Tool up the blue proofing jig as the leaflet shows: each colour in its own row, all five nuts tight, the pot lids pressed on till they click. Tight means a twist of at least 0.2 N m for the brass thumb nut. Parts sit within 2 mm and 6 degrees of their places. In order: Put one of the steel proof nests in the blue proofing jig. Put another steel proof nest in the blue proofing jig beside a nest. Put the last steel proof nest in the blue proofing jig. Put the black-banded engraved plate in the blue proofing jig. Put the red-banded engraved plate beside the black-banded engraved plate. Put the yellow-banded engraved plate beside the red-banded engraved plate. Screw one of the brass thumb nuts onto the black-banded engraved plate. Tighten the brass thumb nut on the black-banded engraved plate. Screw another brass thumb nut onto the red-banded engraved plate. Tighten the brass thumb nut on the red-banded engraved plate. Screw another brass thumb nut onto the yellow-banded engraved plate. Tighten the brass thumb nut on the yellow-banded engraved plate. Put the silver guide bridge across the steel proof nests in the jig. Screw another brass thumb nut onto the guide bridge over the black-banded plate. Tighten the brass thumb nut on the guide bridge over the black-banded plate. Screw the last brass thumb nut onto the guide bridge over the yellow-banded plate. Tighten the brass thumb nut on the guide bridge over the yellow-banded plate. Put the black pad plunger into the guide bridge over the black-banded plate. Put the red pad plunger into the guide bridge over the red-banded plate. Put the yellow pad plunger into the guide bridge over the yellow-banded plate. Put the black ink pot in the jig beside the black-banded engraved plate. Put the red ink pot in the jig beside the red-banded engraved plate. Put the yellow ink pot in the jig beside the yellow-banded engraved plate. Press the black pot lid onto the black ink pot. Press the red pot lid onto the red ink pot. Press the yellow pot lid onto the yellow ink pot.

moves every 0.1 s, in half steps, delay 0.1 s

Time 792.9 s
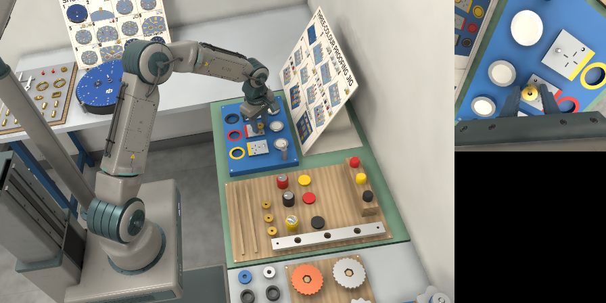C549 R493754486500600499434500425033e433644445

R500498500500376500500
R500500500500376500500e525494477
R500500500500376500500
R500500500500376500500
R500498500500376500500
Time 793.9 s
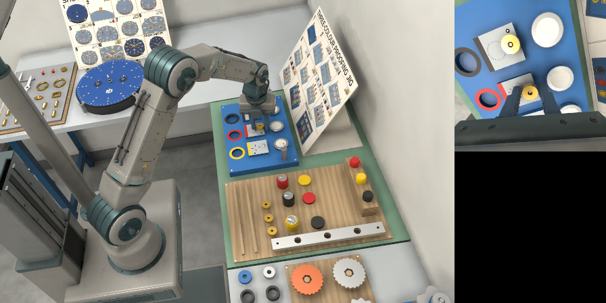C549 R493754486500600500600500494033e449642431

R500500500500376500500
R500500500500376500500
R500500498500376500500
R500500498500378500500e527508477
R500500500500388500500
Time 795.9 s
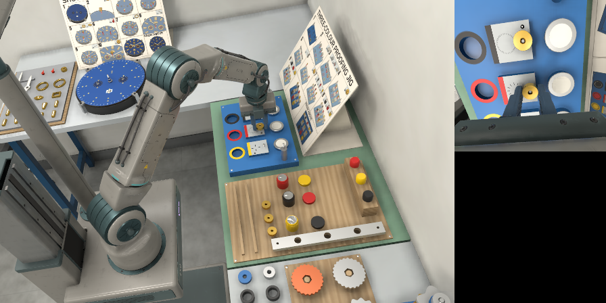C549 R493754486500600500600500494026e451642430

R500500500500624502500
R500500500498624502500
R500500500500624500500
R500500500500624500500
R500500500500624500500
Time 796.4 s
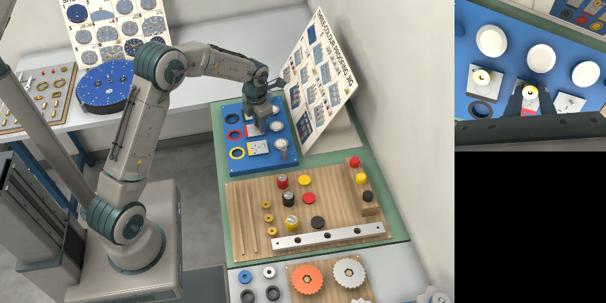C549 R493754486500600500538500408026e442642437

R500500498500624500500
R500500498500626500500
R500500498500626500500
R500500498498624500500
R500500498498622502500
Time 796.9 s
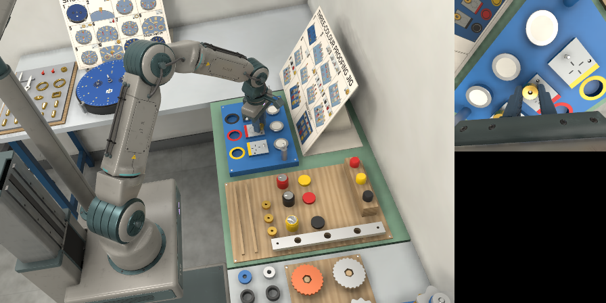C549 R493754486500600500433500426026e435644444

R500500498500612502500e472516530
R500500498500596500500
R500500498498558500500
R500500498498516500510
R500500498500462500508
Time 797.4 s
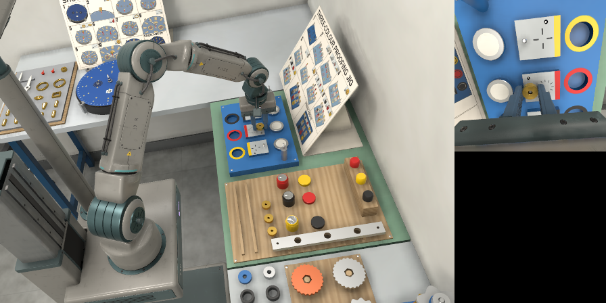C549 R493754486500600500400500494026e428647450

R500500498500418500500
R500500498500390500500
R500500500500378500500
R500500500500376500500
R500500500500376500500
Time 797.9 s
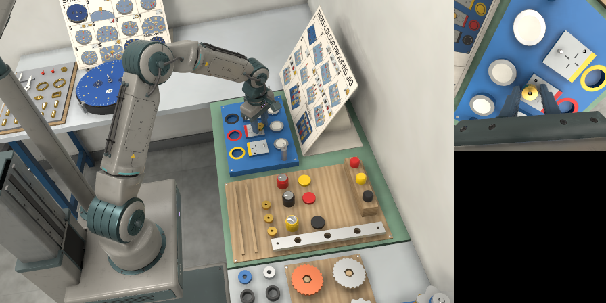C549 R493754486500600499437499423034e434645445

R500498500500376500500
R500498500500376500500
R500500500500376500500
R500500500500376500500
R500500500500376500500
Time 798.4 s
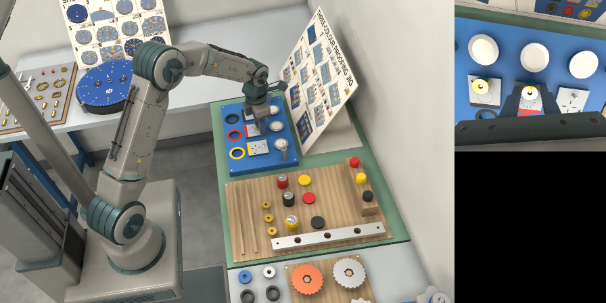C549 R493754486500600499542499409034e442642438

R500500500500376500500
R500500500500376500500e525500477
R500500500500376500500
R500500500500376500500
R500500498500376500500
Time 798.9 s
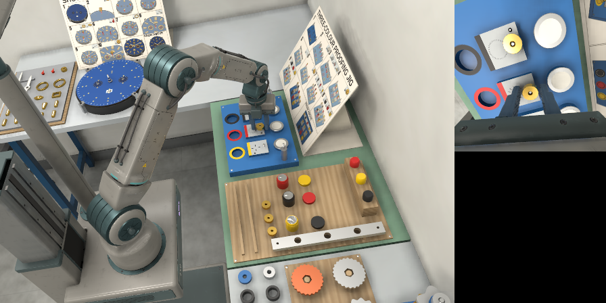C549 R493754486500600500600500498034e449642432

R500498500500376500500
R500498500500376500500
R500500500500376500500
R500500498500376500500
R498500500500376500500
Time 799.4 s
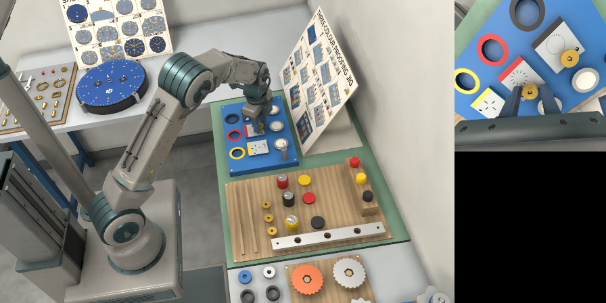C549 R493754486500600500546500589034e457644424

R500500500500378500500
R500500500500382500500
R500500500500396500500
R500500498500436500500
R500500498500476500500e502500498
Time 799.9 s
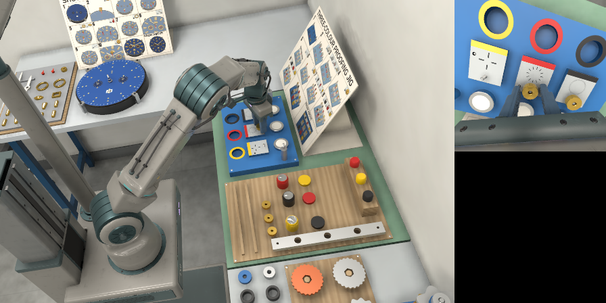C549 R493754486500600500449500586034e466648418

hold
hold
R500500500500544500467
R500500500500586500500
R498500502500612500500
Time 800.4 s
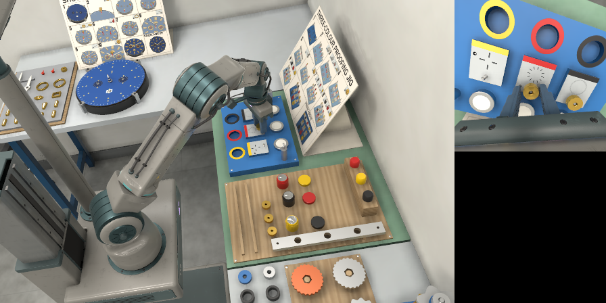C549 R493754486500600500463500593025e465647418

R500500500502620500500
R500500500500624500500
R500500500500624500500
R500500500500624500500
R500500500500624500500
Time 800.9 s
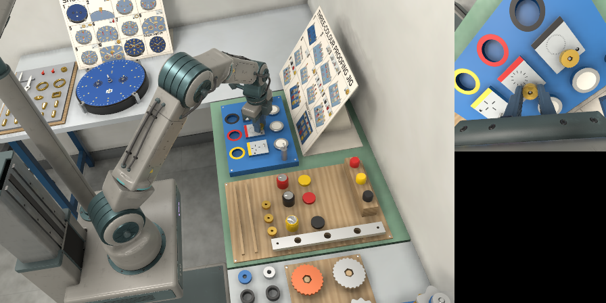C549 R493754486500600500564500576024e457644424

R500500500500624500500
R500500500500624500500
R500500500500624500500e464496529
R500500500500624500500
R500500500500624500500
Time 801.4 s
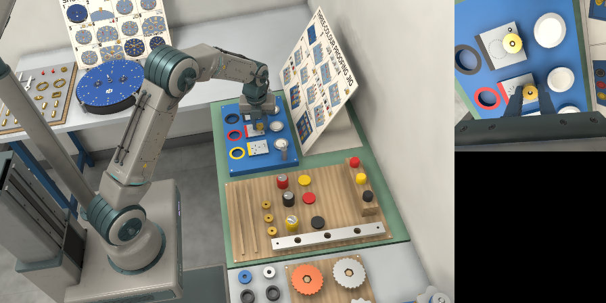C549 R493754486500600500597500476024e449642431

R500500500500624500500
R500500498500626500500
R500500498500626500500
R500500498500624500500
R500500498500624500500
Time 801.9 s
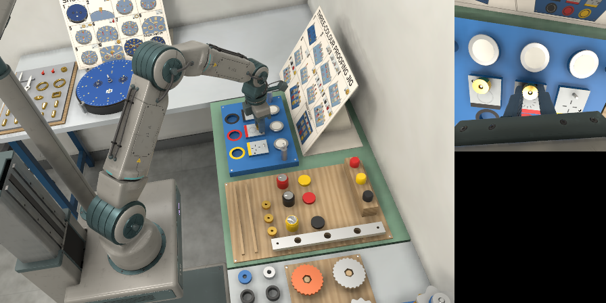C549 R493754486500600499520499402024e441642438

R500500498500624500500
R500500500500624500500e467512532
R500500500500624500500
R500500498500622500500
R500500498500618500500
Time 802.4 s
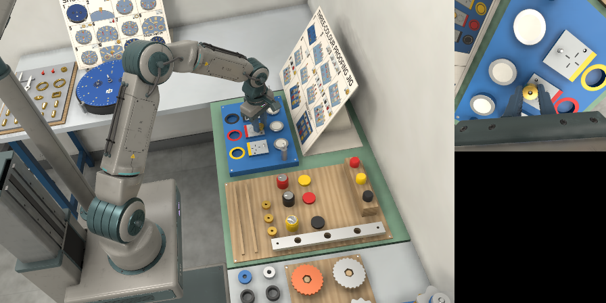C549 R493754486500600499421499439024e433645446

R500500500500604500500
R500500500500564500500
R500500500500526500500
hold
hold
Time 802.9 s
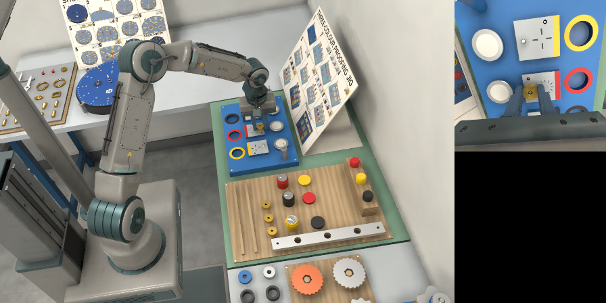C549 R493754486500600500400500495024e429647450

R500500498500540500500
R500500498500572500500
R500500498500558500500
hold
hold
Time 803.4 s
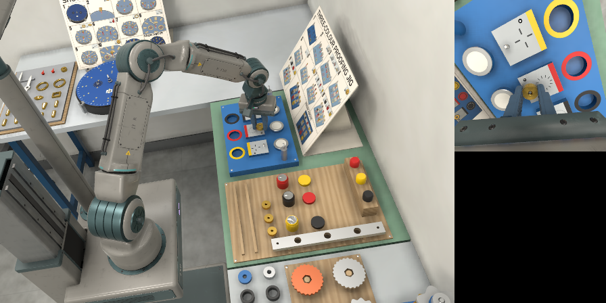C549 R493754486500600500404500528024e427648452

R500500500
hold
hold
R500500500500504500510
R500500500500502500509
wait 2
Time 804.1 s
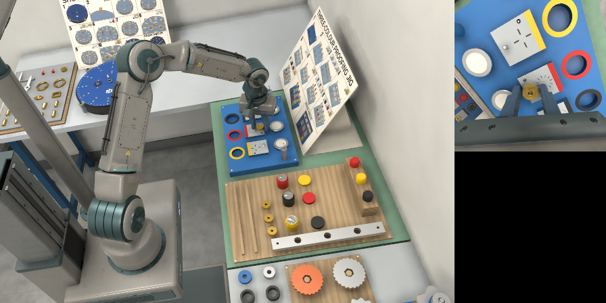C549 R493754486500600500404500529033e427648452

hold
hold
R501470496500496500500e491488495
R500444486500486500500
R499450464500456500500
R500480437500428500500
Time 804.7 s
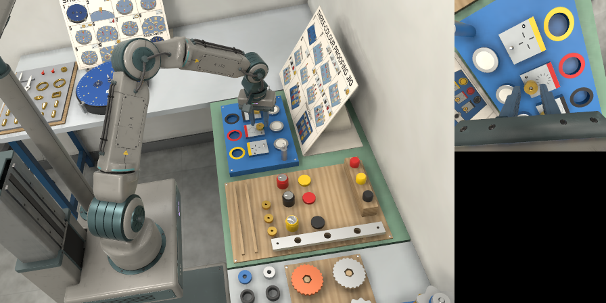C549 R493747484500600500402500522033e425646450

R502500426500412500500
R500504423500408500500
R498504425500408500500
R500504425500408500500
R500504425498408500500
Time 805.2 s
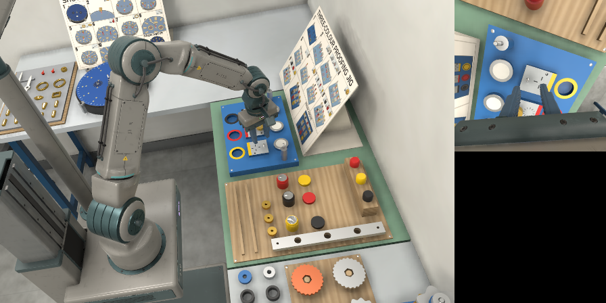C549 R493747466500600500416500446033e430635436

R500504425498408500503
R500504425500408500500
R500504423500408500500
R500504423500408500500
R499504421500408500500
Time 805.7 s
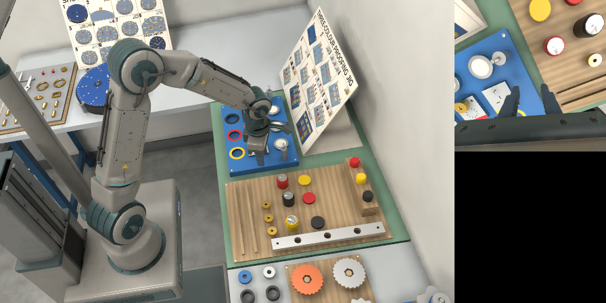C549 R493748446500600500483500401036e435628421

R500506411500410500500
R501510401498416500500
R499514401498434500500
R498514409498456500500
R499512429500476500500
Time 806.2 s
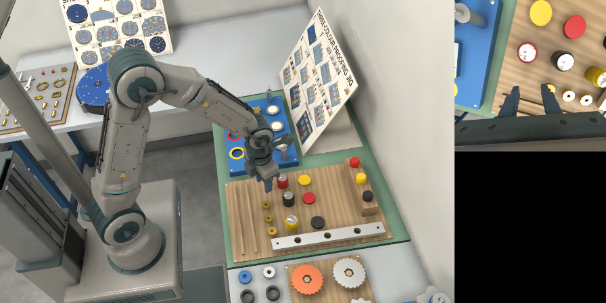C549 R492751422500600500551500414036e438624406

R501508452
R501504476
hold
R498500498
hold
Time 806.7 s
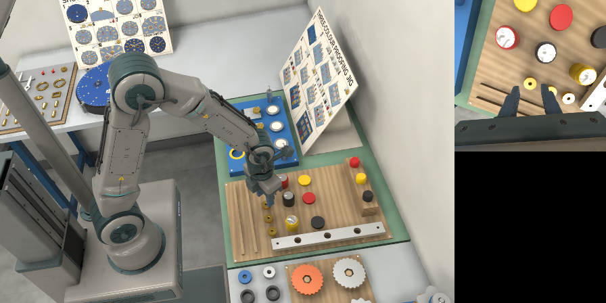C549 R492752414500600500557500418036e439624401

R500504500
R502522500500498500500
R502540500e528518520
R500544500e530520520
R500534502
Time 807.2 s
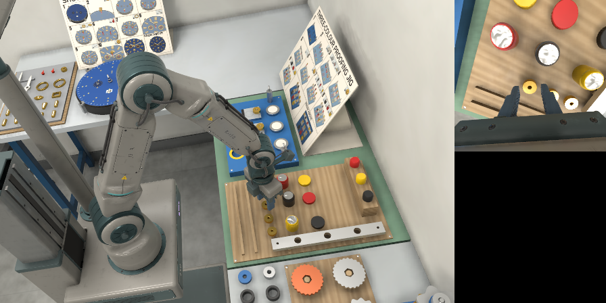C549 R493758413500600500557500418036e442626403

R500520500
hold
hold
R500498500500500500464
hold
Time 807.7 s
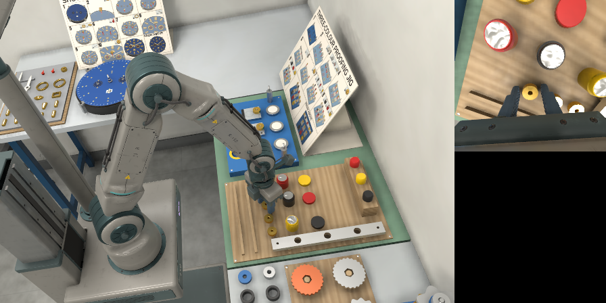C549 R492761414500600500557500418036e446628405

hold
hold
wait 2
R501470508500484500500
R501444520500464500500
R501442538500438500500
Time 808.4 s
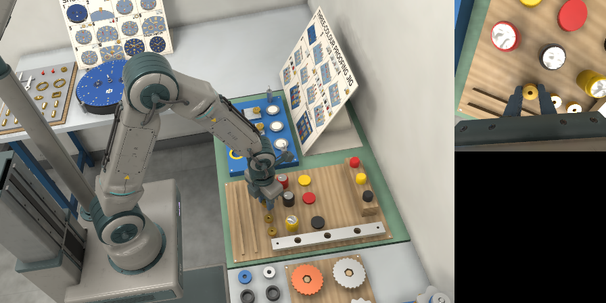C549 R493758415500600500563500423026e445627404

R501462551500418500500
R505478555500406500500
R503486555500404500500
R500488557500406500500
R502488557500406500500
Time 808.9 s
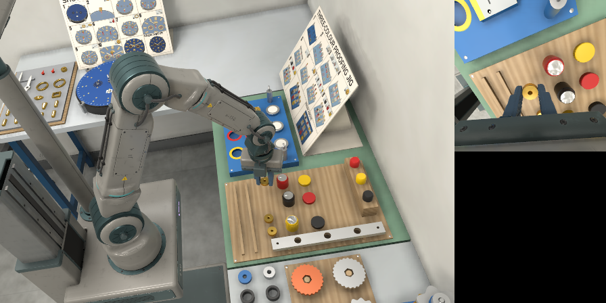C549 R493750428500600500599500488026e440625402

R500488557500406500500
R503488555502406500500
R502488557502406500500
R502488557502404500500
R502490563500404498500
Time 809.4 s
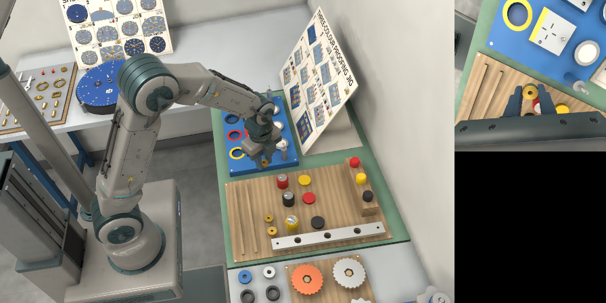C549 R494746443499600500574501567026e444626402

R503496567500408498500e522518517
R503504579502418500500e530526528
R503514583502432500500
R502518571500456498500
R499516548500480498500
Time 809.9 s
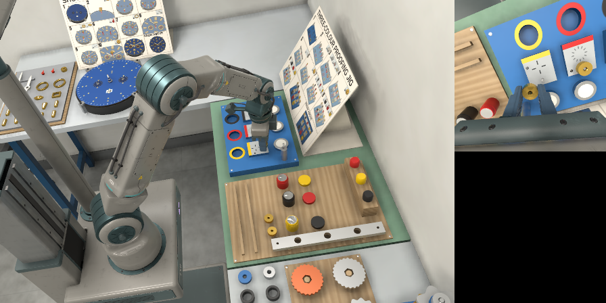C549 R495748462499600500511500599026e451632407

R501508524502494500500
hold
hold
hold
R498506500
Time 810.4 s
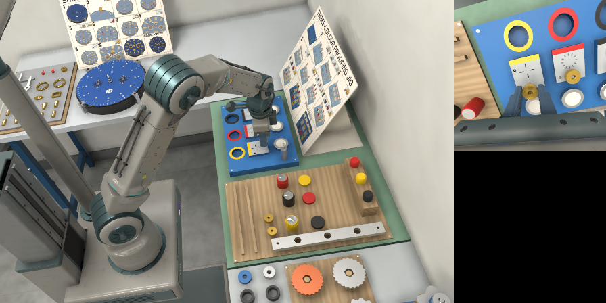C549 R495749466499600501506499600026e454635411

R498512500498500500500
R500514500
R500514500
R500516498
R500516498
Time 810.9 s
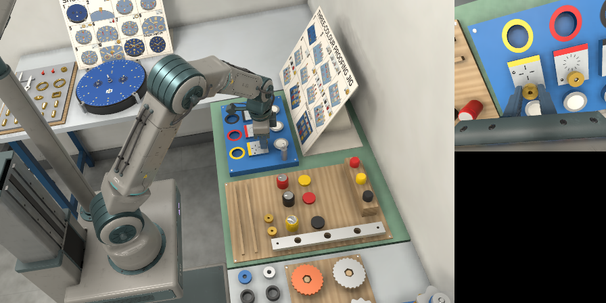C549 R495752466499600500506500600026e455636412

R500510500
hold
hold
R500502500500538500500
R500502500500578500500
R500502500500606500500
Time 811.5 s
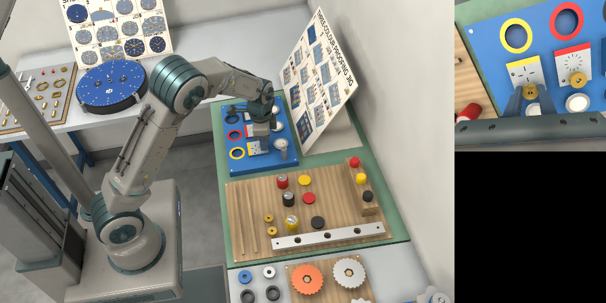C549 R495754466499600500515500599026e455637413

R500502500500618500500
R500502500500626500500
R500502500500626500500
R500502500500626500500e471498534
R500502500500626502500
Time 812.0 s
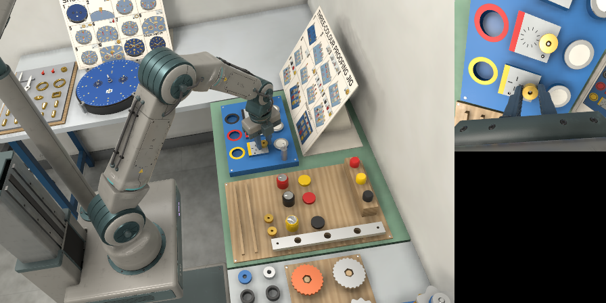C549 R495754466500600500592500538026e449635420

R500502500500626502500
R500502500500626500500
R500502500500626500500
R500502500500626502500e471506534
R500502500500626500500
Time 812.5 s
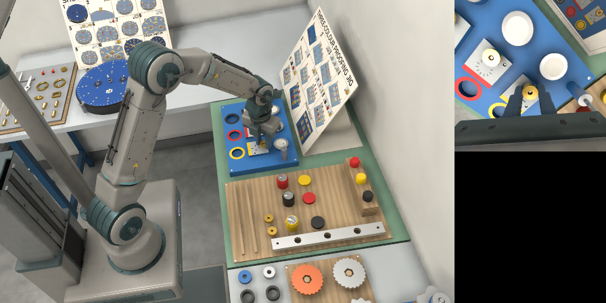C549 R495754466500600500575500434026e442635428

R500502500500626500500
R500502500500626500500
R500502498500626500500
R500502498500624500500
R500502498500624500500
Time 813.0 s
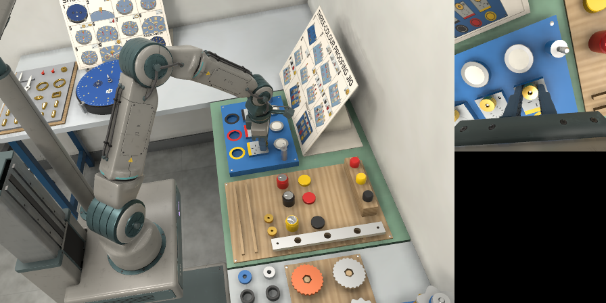C549 R495754466500600500473500404026e435637436

R500502498500626500500e470518540
R500502500500624502500
R500502500500614500500
R500502500500598500500
R500502500500560500500
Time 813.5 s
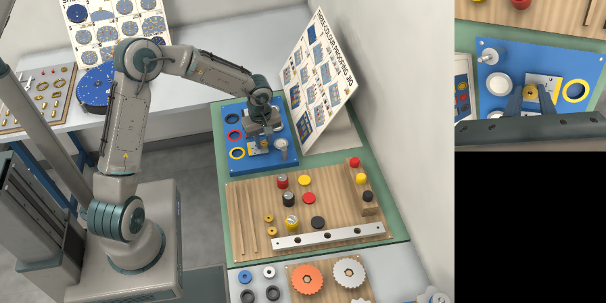C549 R495754466500600500402500479026e428641445

R500502498500518500510
R500502498500466500507
R500502500500426500500
R498500500500396500500
R500498500500382500500
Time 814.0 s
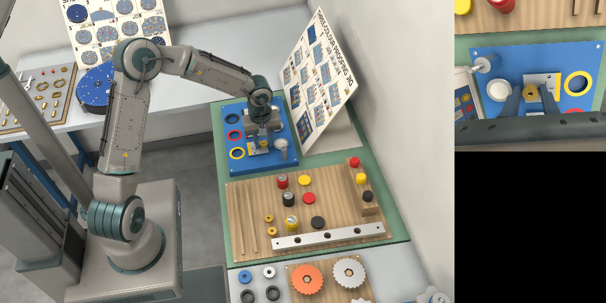C549 R495754466500600499402500479033e428641445

R500498500500376500500e524486469
R502498500500376500500
R500500500500376500500
R500498500500376500500
R500498500500376500500
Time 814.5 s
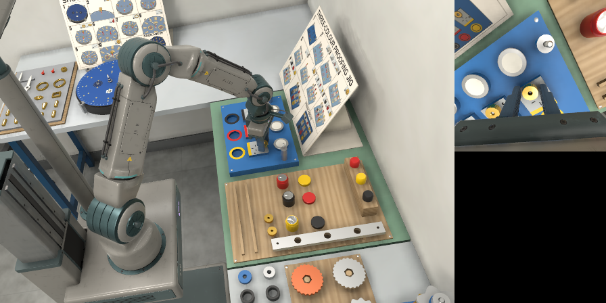C549 R495754466500600499473499404033e435638436

R500500500500376500500
R500500500500376500500
R500500498500376500500e524496473
R500498500500376500500
R500500500500376500500
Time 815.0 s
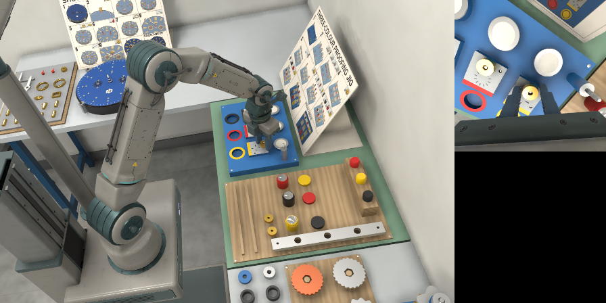C549 R495754466500600500575500434033e442636428

R500500500500376500500
R500500498500376500500
R500498500500376500500
R500500500500376500500
R498500500500376500500e524504475
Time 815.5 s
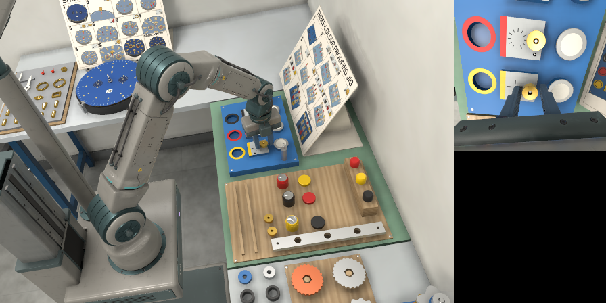C549 R495754466500600500592500538033e449635420

R500500498500378500500
R500498500500388500500
R500500500500404500500
R500500500500442500500
R500500500500478500500
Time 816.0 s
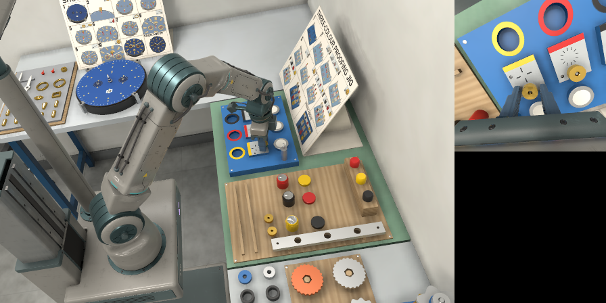C549 R495754466500600500515500599033e455637413

hold
hold
R498500500502540500467
R498500500502578500500
R500500500500606500500
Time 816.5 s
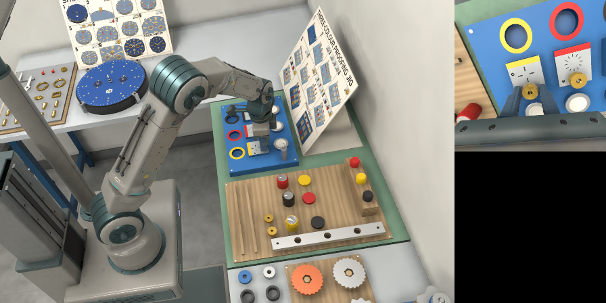C549 R495754466500600500515500599026e456637413

R500500500500618500500
R500500500500624500500e469494534
R500500500500624502500
R500500500500624502500
R500500500500624502500
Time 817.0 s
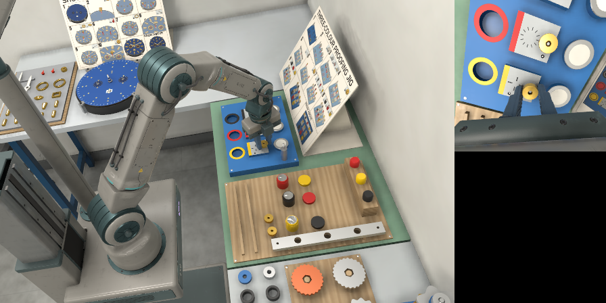C549 R495754466500600500593500538026e449635420

R500500500500624502500
R500500500500624502500
R500500500500626502500e471504534
R500500500500626502500
R500500500500624500500
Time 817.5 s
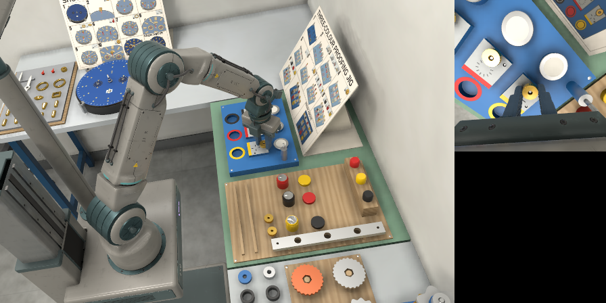C549 R495754466500600500574500433026e442636428

R500500500500624500500
R500500500500624500500
R500500498500624500500
R500500498500624500500
R500500498500624500500e471516536
